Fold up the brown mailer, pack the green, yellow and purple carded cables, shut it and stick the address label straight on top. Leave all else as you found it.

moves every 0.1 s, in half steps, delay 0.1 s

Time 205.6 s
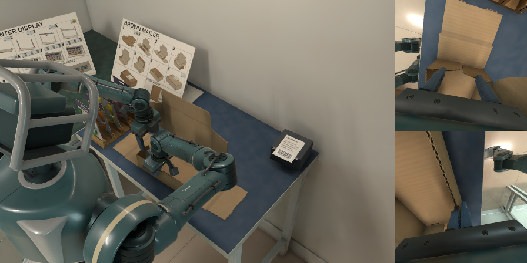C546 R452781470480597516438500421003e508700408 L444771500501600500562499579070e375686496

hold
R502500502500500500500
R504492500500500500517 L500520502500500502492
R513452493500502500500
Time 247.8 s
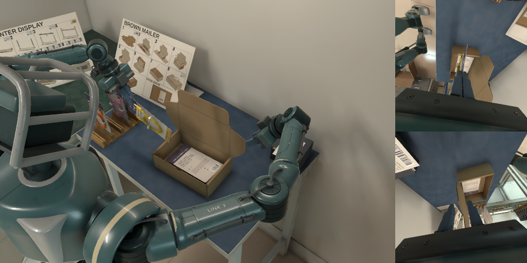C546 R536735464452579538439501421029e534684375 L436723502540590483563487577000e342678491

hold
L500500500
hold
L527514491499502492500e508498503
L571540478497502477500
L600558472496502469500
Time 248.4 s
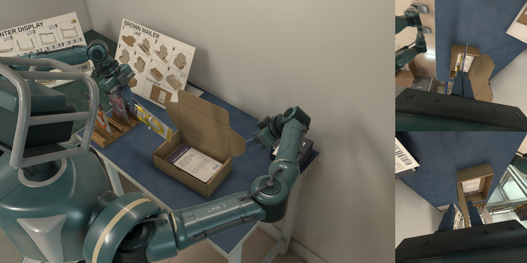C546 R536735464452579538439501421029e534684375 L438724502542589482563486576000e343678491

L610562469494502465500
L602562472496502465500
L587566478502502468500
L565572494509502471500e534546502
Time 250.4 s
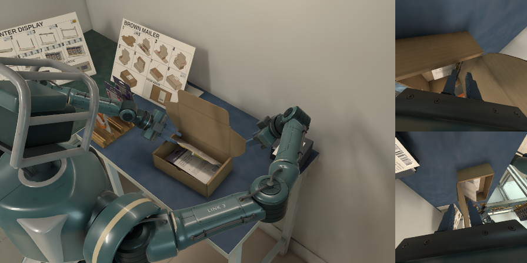C546 R536735464452579538439501421029e534684375 L471766499574567500551445566026e362699494

L504492515523472529500
L504490515524470533500
L505490511526468535500
L503496506528468538500
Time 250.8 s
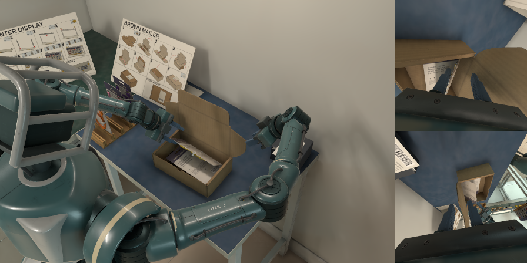C546 R536735464452579538439501421029e534684375 L472765502555580525550445566047e371698495

L496506496519478530500
L486520480502490518500
L479530475491496511500
L477534471487500511500
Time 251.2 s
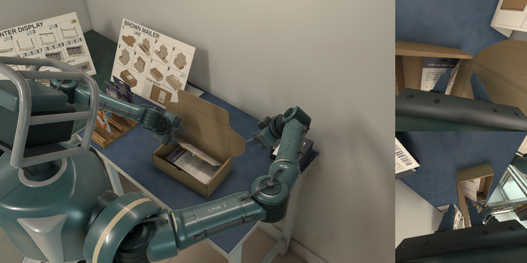C546 R536735464452579538439501421029e534684375 L471767500531585542551448569047e383699494

L481532472484502512500
L483534476482500514500
L484534480480500514500e510504497
L486536482480500512500e510504497
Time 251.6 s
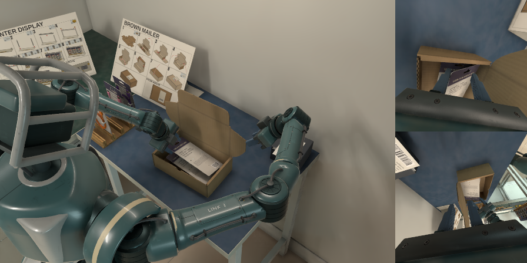C546 R536735464452579538439501421029e534683375 L467773495524592533555460573047e384700493

L489536487484500512500
L493534489487500511500
L495516491489500509500
L493492491491500507500
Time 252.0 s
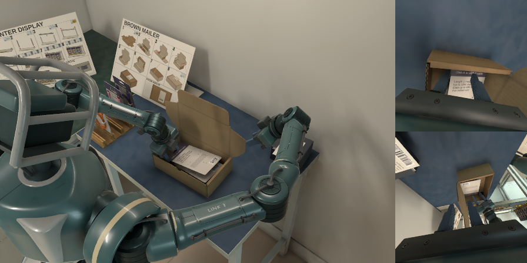C546 R536735464452579538439501421029e534684375 L464781492515597521558474577047e387702492

L495482493
hold
L498498500498500500500
hold
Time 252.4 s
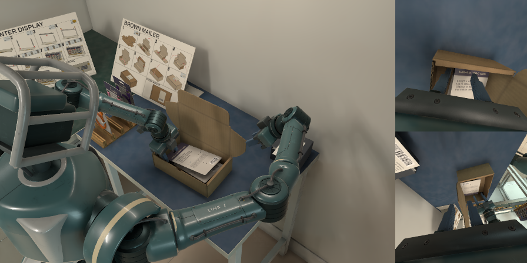C546 R536735464452579538439501421029e534684375 L463779491512598517559479578047e387701492

L500500500500500500496
L496468500
L488418501502500502496
L478394514503500506500
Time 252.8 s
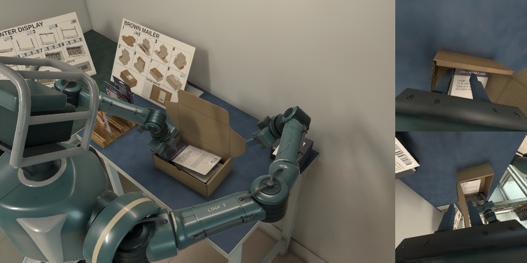C546 R536735464452579538439501421029e534684375 L463774491512598517559479578040e384697494

L466402530506500515497
L453420555510500521500e487446509
L440434578515500528500e487448507
Re500500498 L432444595518500534500e492454503
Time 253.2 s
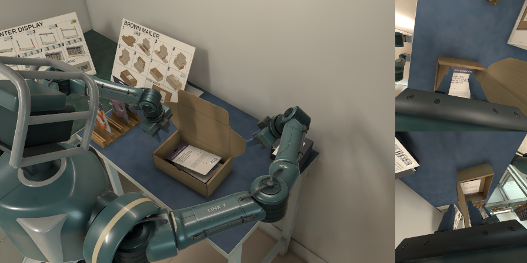C546 R536735464452579538439501421029e534683375 L456756497503598521561481577036e381688496

L429446602520500539490e500462502
Re500498498 L431444607521500543500e508462499
L433442607523498545497e521464496
L438448601523498543500
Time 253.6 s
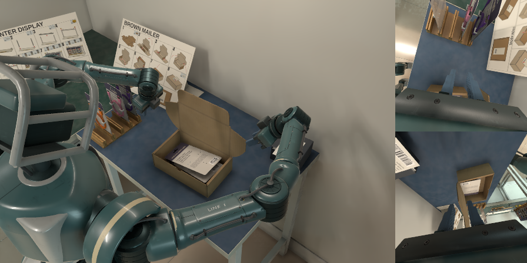C546 R536735464452579538439501421029e534683375 L441743519477591535565488575026e380679496

L443458594522500539500
L448480580516500532500
L454502567512500522500
L469512545507500511500
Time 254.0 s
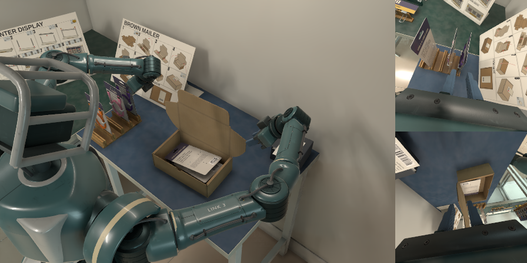C546 R536735464452579538439501421029e534683375 L428735539453575546567496574025e384676495

L486508518504500504500
L498502504
hold
hold
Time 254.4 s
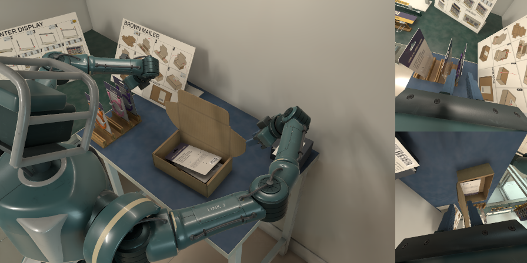C546 R536735464452579538439501421029e534683375 L424736545449571549567497574025e384677495

L493508507
L484520516500500500492
L479528522
L480526520500500500488
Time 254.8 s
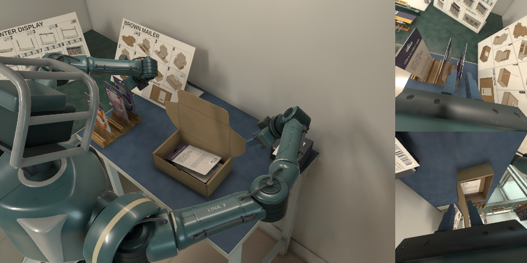C546 R536735464452579538439501421029e534683375 L422739548449571549567497574017e383678496

L486518514
L493510507500500500492
L498506504
hold
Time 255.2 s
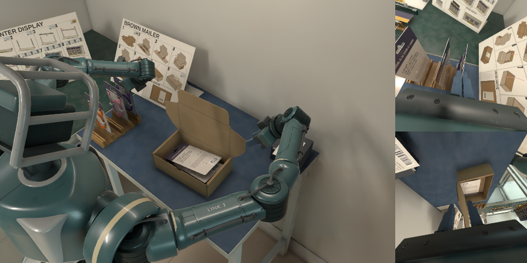C546 R536735464452579538439501421029e534683375 L419742550449571549567497574000e382680496

L498484498500500498500
L499456494498500496500e484468500
L506438485493500489500
L517444474486500482500
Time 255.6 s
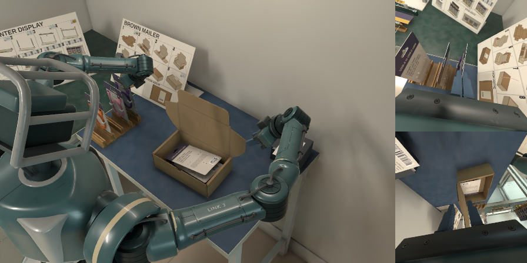C546 R536735464452579538439501421029e534684375 L420735549452574548567496574000e378675496

L525460463479500473500
L534472452472502464500
L537478444469504458500
L538482438467504456500
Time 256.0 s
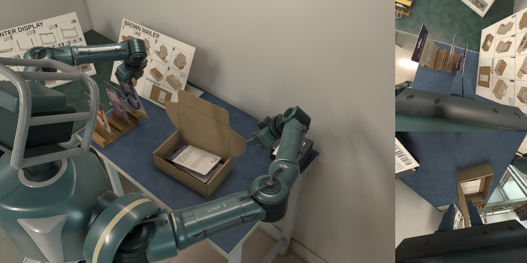C546 R536735464452579538439501421029e534683375 L425728540470589534567494574000e373672496

L536484432465502454500
L533486427465502454500e448508498
L526490420465504454500e440514495
L519492412465504454500e431518490
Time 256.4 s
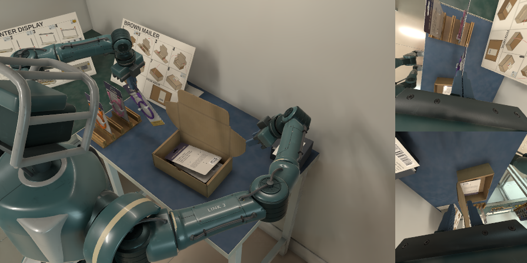C546 R536735464452579538439501421029e534683375 L433724525504599511566490575000e362674496

L511494405463504453500
L508494402463504453500
L505496426474502467500
L502498466488500484500
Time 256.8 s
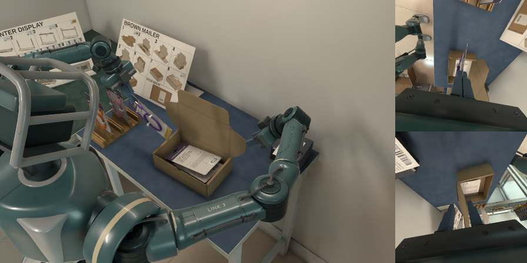C546 R536735464452579538439501421029e534683375 L435723505537592485564487576000e345679493

hold
hold
hold
hold
L546526487496502485500
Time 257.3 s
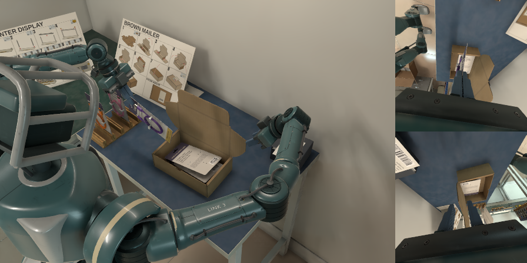C546 R536735464452579538439501421029e534683375 L436723502540590483563487576000e342680491

L590552472493502471500
L604562468494502465500
L604558470494502465500e541544509
L598560473496502465500e545546507
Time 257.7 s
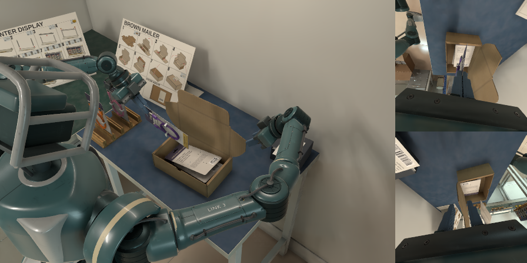C546 R536735464452579538439501421029e534683375 L451732498554581479561479576000e348686493

L585564482502502466500
L561572497511502471500
L539574511519502474500
L522572517522500481500
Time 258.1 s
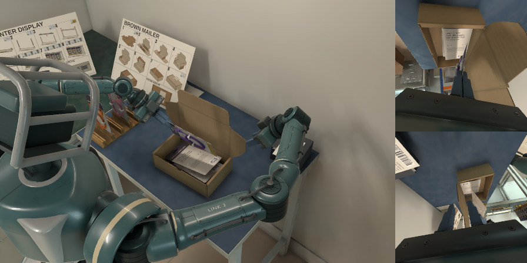C546 R536735464452579538439501421029e534683375 L469746494571567478556464574000e357697494

L512566516520498484500
L507552511513500489500
L503538506509500493500e505516495
L502524504e504506498
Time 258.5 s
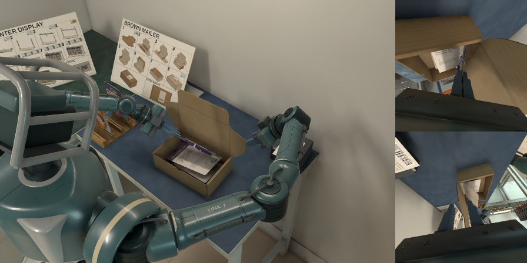C546 R536735464452579538439501421029e534683375 L472760497579560487551448568000e358707491

L500512502502500500510e502504498
L500504500500500500508
L500500500
hold
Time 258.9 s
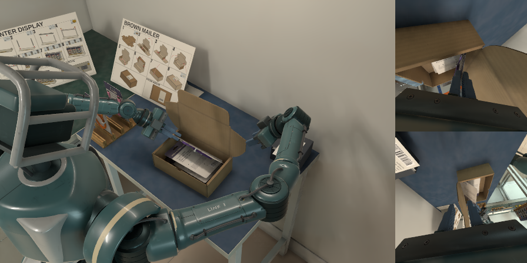C546 R536735464452579538439501421029e534683375 L472763497580559488550445567007e358708491

L500500500502498502540
L502500502509492511500
L503496506516484518500
L505492509521480525500
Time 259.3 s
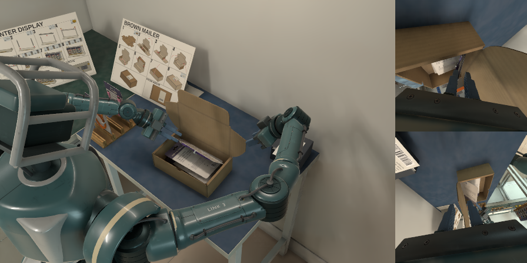C546 R536735464452579538439501421029e534683375 L472763498578562492551445567020e359705492

L505492511523474531500
L504492515526470533500
L504490517528468536500
L504492515528468536500
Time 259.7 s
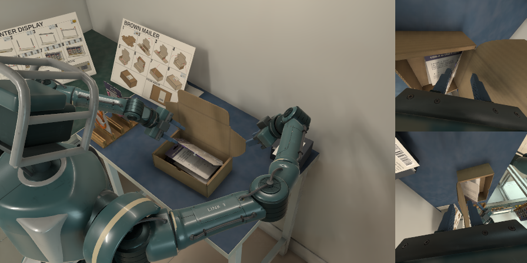C546 R536735464452579538439501421029e534683375 L473762500562577516551445566047e367700494

L503494506528468536500
L496504496519474530500
L486520482504488521500
L479530475492498513500
